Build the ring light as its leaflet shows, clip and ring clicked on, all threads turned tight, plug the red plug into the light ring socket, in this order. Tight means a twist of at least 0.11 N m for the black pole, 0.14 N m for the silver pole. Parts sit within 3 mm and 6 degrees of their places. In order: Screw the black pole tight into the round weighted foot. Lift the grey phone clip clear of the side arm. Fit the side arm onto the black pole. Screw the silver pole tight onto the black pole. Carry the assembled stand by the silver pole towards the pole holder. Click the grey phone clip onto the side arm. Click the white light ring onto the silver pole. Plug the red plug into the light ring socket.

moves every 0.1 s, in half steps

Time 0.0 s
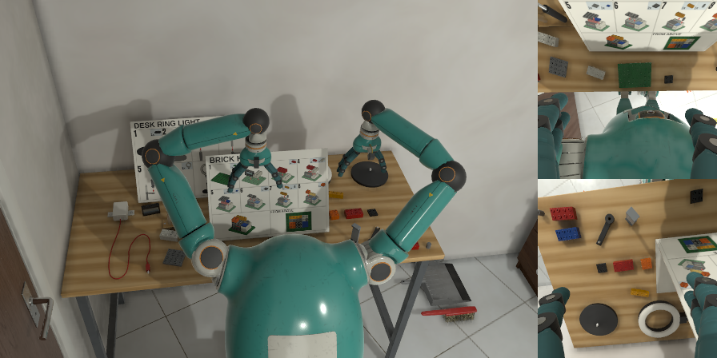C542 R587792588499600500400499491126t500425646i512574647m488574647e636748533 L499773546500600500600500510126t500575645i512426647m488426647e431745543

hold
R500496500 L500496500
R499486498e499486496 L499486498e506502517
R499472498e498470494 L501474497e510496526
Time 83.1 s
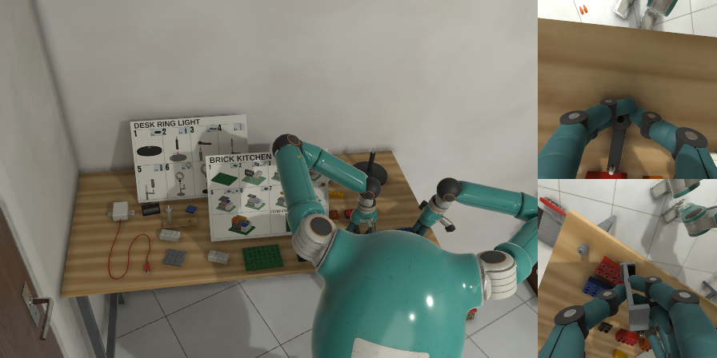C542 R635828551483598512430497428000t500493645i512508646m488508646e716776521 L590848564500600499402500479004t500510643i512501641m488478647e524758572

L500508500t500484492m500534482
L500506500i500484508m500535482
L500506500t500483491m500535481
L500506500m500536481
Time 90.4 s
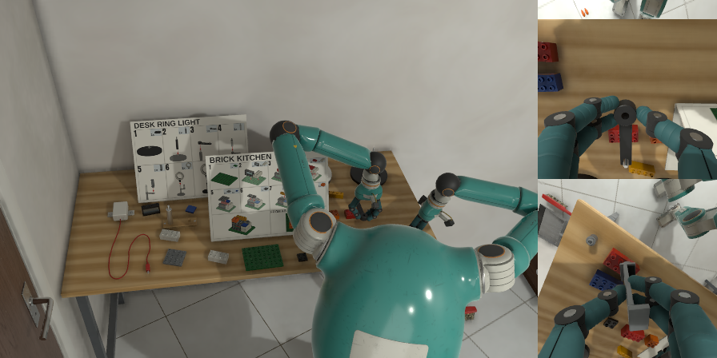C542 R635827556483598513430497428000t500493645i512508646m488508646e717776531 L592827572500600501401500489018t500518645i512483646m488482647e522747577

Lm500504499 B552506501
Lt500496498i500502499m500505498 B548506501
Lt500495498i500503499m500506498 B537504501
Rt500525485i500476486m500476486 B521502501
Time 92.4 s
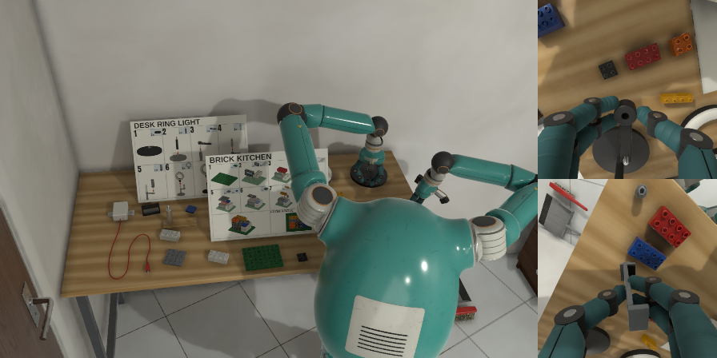C542 R638828582483598512431497428000t500493645i512508646m488508646e719776553 L600820614501600499404501529019t500518646i512482646m488482647e528749601

L533462590501586497500t500496499i500501500m500504498
L532462588501588497500t500495498i500503499
L529466587502586499500
L531464591503584497500i500502500m500505499
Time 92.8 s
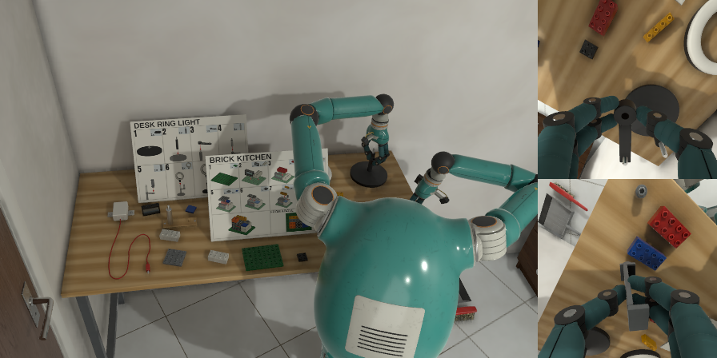C542 R638828582483598512431497428000t500493645i512508646m488508646e719776553 L606813632502600498436503577018t500518645i512482646m488482647e539752603

L531464587503578497500t500494498i500503499m500507498e574506504
L526474574502560499500t500493498i500505499m500508498e577504498
L522480562502542499500e573506494
L520484559503536497500t500494498i500504499m500507498
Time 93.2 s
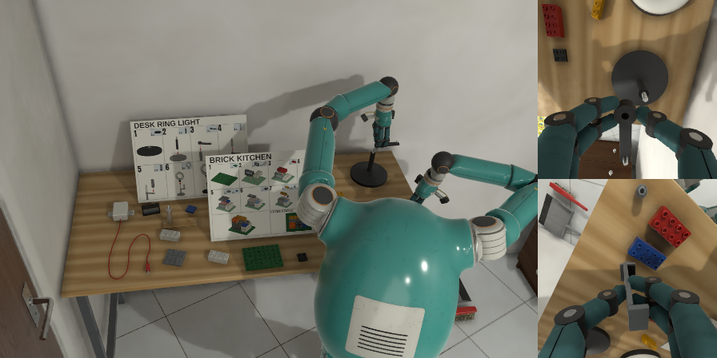C542 R638828582483598512431497428000t500493645i512508646m488508646e719776554 L612806651502600498485503599017t500518645i512483646m488483647e556754603

L515498546502528499500t500495498i500502499m500505498
L508522521t500496499i500501500
L502528506502502499500t500497499m500504499
Li500501500
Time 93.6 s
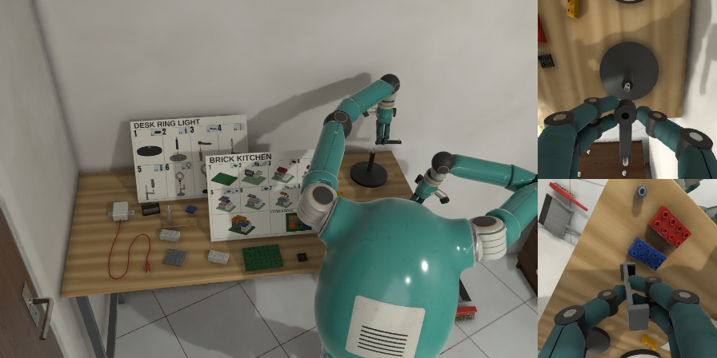C542 R638828582482598512431497428000t500493645i512508646m488508646e719776553 L614808657503600498497502600018t500518646i512483646m488483647e564757602

L498500501502500499500
Lm500504499
Lt500498499i500501500m500503499
Lt500494498i500503499m500506498
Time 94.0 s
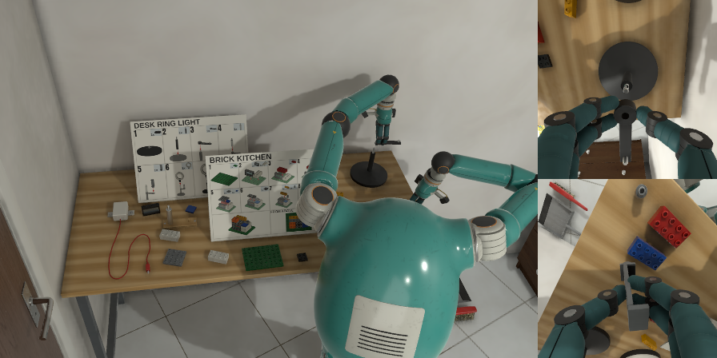C542 R638828582482598512431497428000t500493645i512508646m488508646e719776553 L614808657503600498497502600019t500518646i512483646m488482647e564757602

Lt500489496i500507498m500510497
Lt500484494i500511496m500514495
Lt500485494
Lm500514495
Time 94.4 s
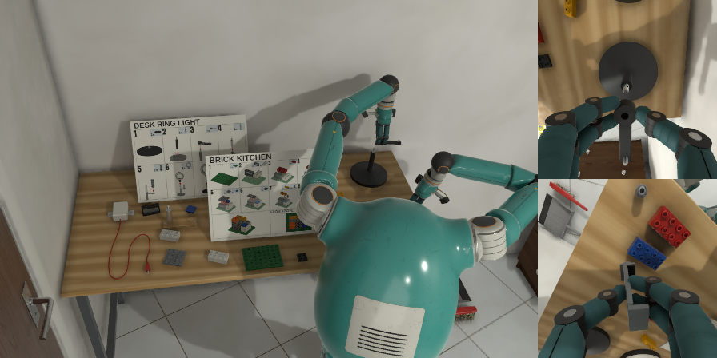C542 R638828582482598512431497428000t500493645i512508646m488508646e719776553 L614808657503600499497502600016t500517645i512484646m488483647e564757602

hold
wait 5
L487502499500500496500
L475504497501498491500
L478506498502498493500
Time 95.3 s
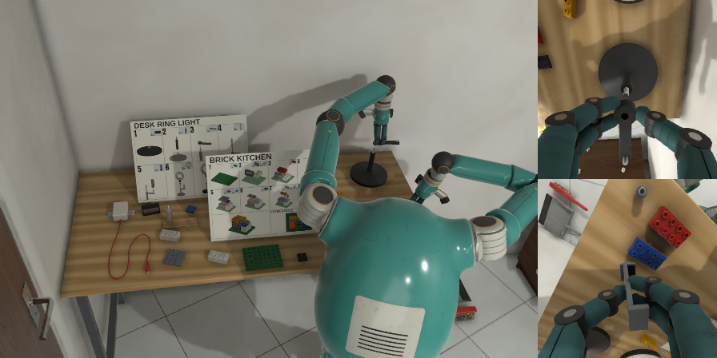C542 R638828582482598512431497428000t500493645i512508646m488508646e719776553 L612809656506600499497501600016t500517645i512484646m488483647e557757603

L491510499
L499512498
L502512499
L500510500
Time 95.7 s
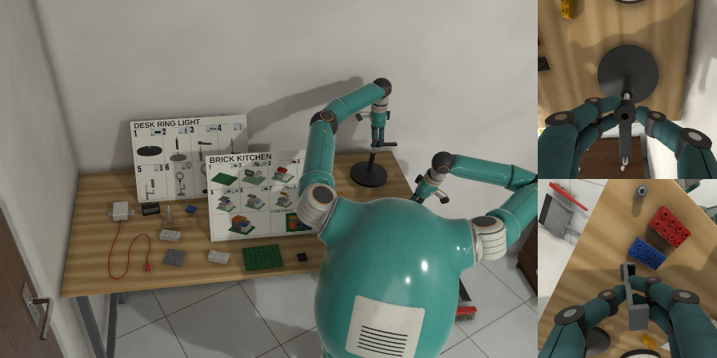C542 R638828582482598512431497428000t500493645i512508646m488508646e719776553 L611811656507600500497501600016t500517645i512484646m488483647e554758604

L498508501
hold
hold
hold
L502502499
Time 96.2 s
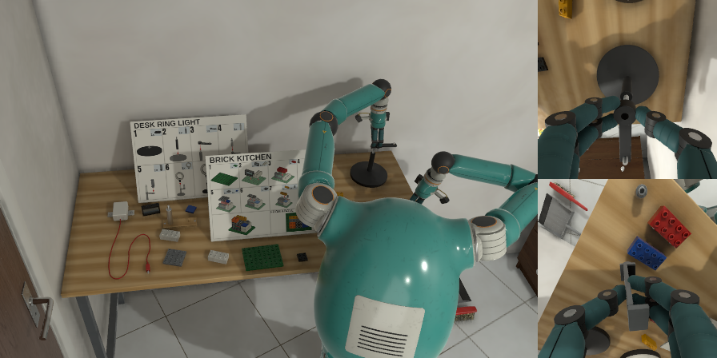C542 R638828582482598512431497428000t500493645i512508646m488508646e719776553 L610812656507600499497501600016t500517645i512484646m488483647e554759604

L502506499
L502508499499500498500
L500508500
L500508500
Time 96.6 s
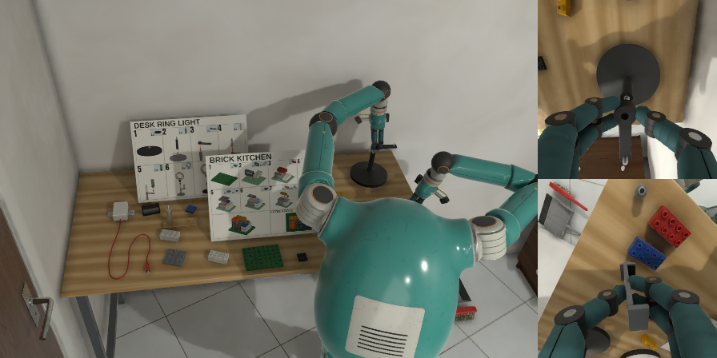C542 R638828582482598512431497428000t500493645i512508646m488508646e719776553 L611814656508600499497501600016t500517645i512484646m488483647e554760604

L500510500
L500510500
L500512500
L502512499t500490496i500505498m500511496
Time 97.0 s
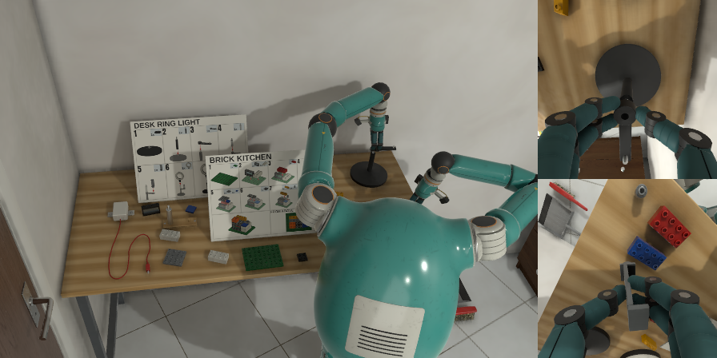C542 R638828582482598512431497428000t500493645i512508646m488508646e719776553 L611816656508600499497501600016t500517645i512484646m488483647e553761604

L502512499
L502510499
L502510499
L502510499
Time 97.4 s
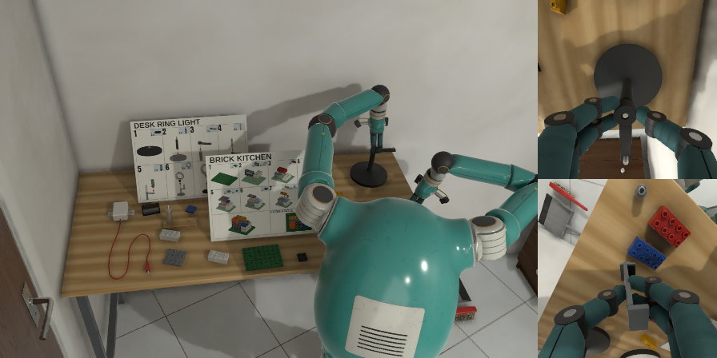C542 R638828582482598512431497428000t500493645i512508646m488508646e719776553 L611819656508600499497501600016t500517645i512484646m488483647e553762605

L502510499t500488495i500507498m500512495e503498501
L502510499t500486495i500508498m500513495
L502510499t500485494i500509497m500514495
L500510500
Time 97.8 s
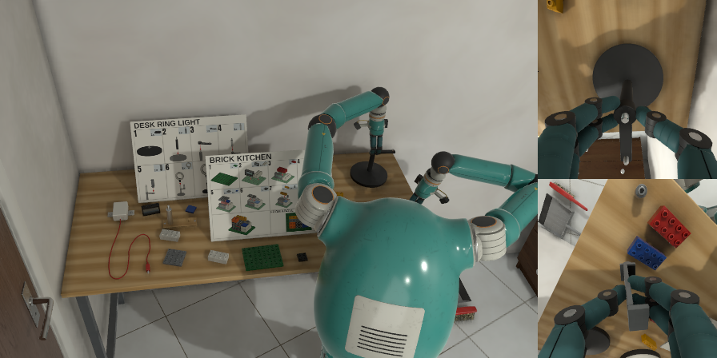C542 R638828582482598512431497428000t500493645i512508646m488508646e719776554 L611821656508600499497501600016t500517645i512484646m488483646e553762605

L502510499
L500500500
hold
hold
L502500499
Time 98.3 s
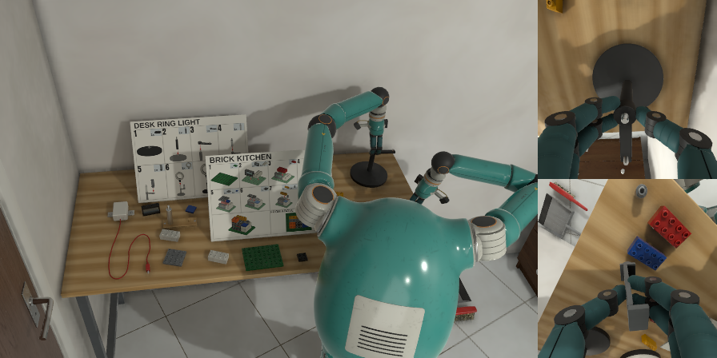C542 R638828582482598512431497428000t500493645i512508646m488508646e719776553 L611821656508600499497501600016t500517645i512484646m488483647e553762605

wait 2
Lt500490496i500506498m500510496
Lt500497499i500502499m500503499
Lt500501500i500499500m500499500
Lt500502500i500498500m500498500
Lt500503500i500497500m500497500
Lt500504500i500495500m500495500
Lt500507500i500493500m500494500
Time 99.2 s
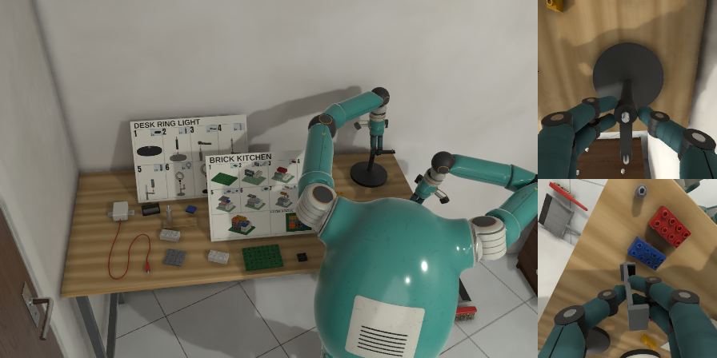C542 R638828582482598512431497428000t500493645i512508646m488508646e719776553 L611821656508600499497501600023t500521645i512480646m488480647e553762605

Li500495501
hold
Lt500501500
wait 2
L500492500t500502500i500498500m500498500
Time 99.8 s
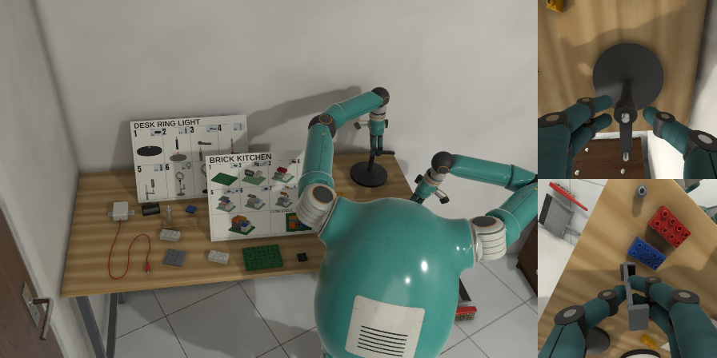C542 R638828582482598512431497428000t500493645i512508646m488508646e719776553 L611821656508600499497501600034t500526645i512475647m488475647e553762605

L500470500
L489446500500498500500
L452434493500494500500
L414434484498484501500
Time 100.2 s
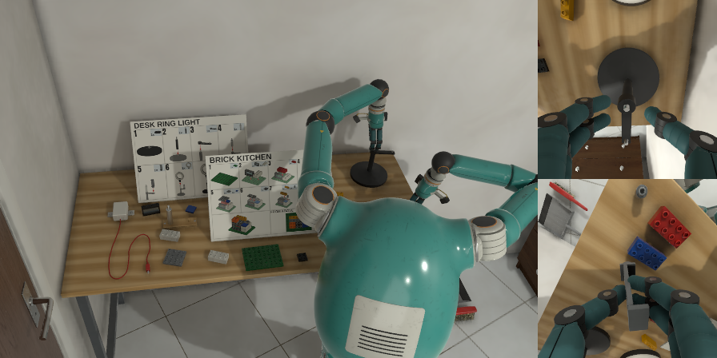C542 R638828582482598512431497428000t500493645i512508646m488508646e719776553 L607811655508600499495501600037t500528645i512473647m488473647e548757604

L390442482496462501500e392458486
L383454481494442500500e391462480
L383458479494428500500e393472473
L381462479492420501500e398476464
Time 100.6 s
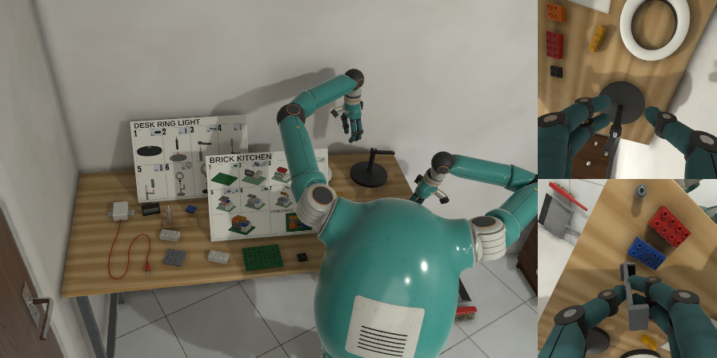C542 R638828582482598512431496428000t500493645i512508646m488508646e719776554 L582800651508600499456504590038t500528645i512473647m488473647e524750600

L381462479489416500500e405478459
L383470479490414502500e416482455
L383478479490414502500e419486450
L382482477490418502500
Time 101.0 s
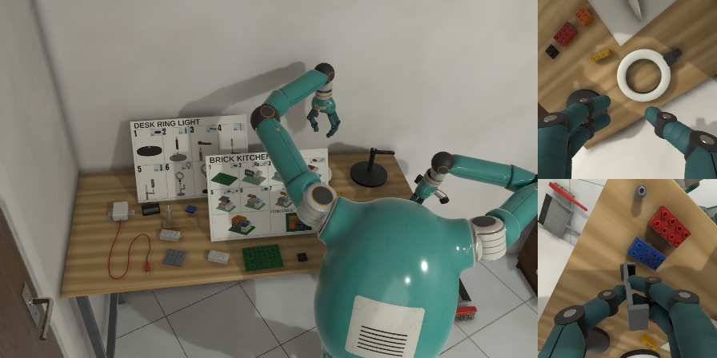C542 R638828582482598512431496428000t500493645i512508646m488508646e719776553 L555793645510600498411509544038t500528645i512473647m488473647e504745589

L379490474491426504500
L378498472493436503500
L379502474494456502500
L379504476496478501500
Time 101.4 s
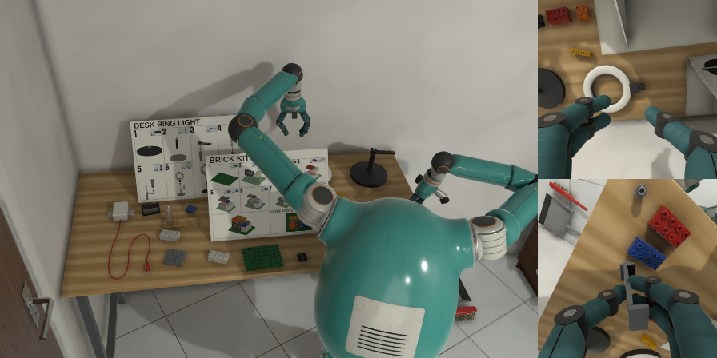C542 R638828582482598512431497428000t500493645i512508646m488508646e719776553 L528792639510599497401510498038t500528645i512473647m488473647e488746577

L379506476499492503500
L379506476
L379506476
L379506474499500503500
